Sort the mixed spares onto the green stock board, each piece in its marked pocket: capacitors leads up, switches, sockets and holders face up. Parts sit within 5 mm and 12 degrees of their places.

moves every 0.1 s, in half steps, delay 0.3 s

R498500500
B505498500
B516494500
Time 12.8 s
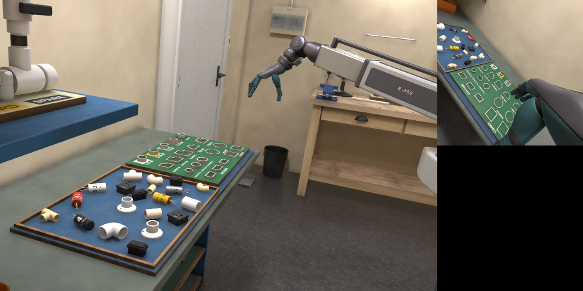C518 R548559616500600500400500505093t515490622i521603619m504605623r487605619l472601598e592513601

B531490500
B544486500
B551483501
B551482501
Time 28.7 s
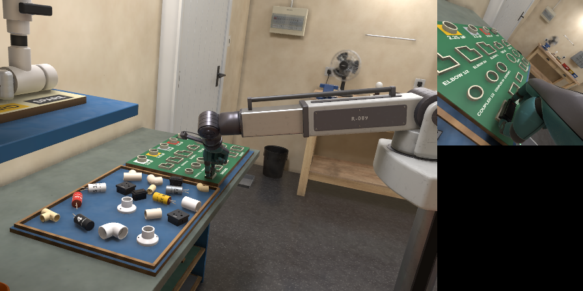C518 R502621560502600502529497596016t516526622i515581623m507533570r492529564l483531556e521566530

Rt500499500i500501500r500500499
Rr500500499
Rt500496500i500504500
R498498502t500488500i500507499m500501508r500501505l500500506
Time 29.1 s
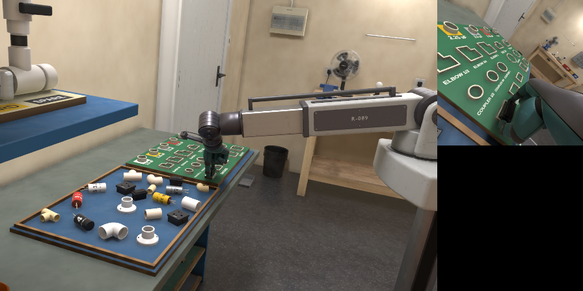C518 R503621560502600502529497596018t516525622i515583623m507533570r492529565l483531556e521566530

R498488502t499486500i500507499m500501511r500501506l499500505
R498474498500504500500i500503500m500502511l499500507
R495458487498508500500m500503508r500501503l500499507
R492448469498512500500i500498500m500502506r500501503l500500506
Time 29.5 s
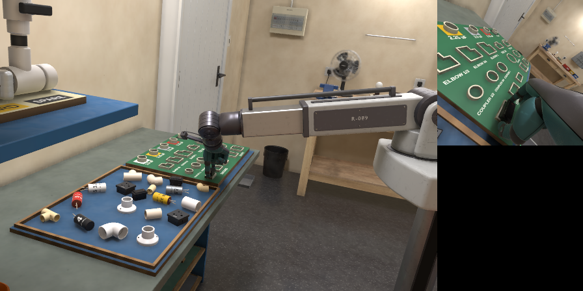C518 R502621560502600502529497596025t516520622i515587623m507533572r492529566l483531557e521566530

R482458442498520500500r499501503l500500505
R476480421498528500500i500497501m500501503r499501503
R476506419498528500500r499501503l500501502
R480526431498524500500l501501502
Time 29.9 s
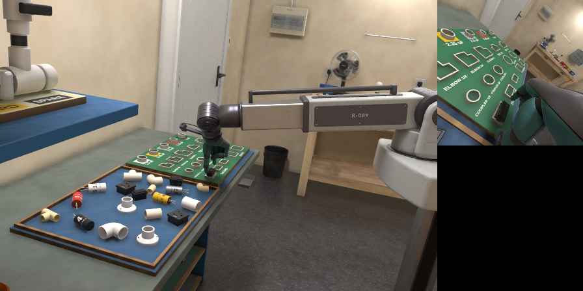C518 R502613557502600501533498594038t515509622i515590622m507535584r492530573l482530566e519559528

R487536458498516500500i500499500r500500502
R492534479498508500500l500501502
R497520496
R498508500l500501501
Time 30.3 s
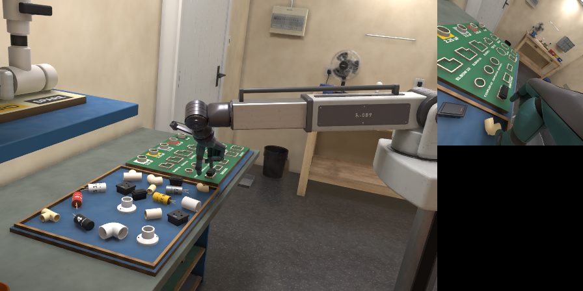C518 R497612542501600501550499586038t515509622i515587623m507536587r491531577l482531569e511559516

R500502502
hold
hold
hold
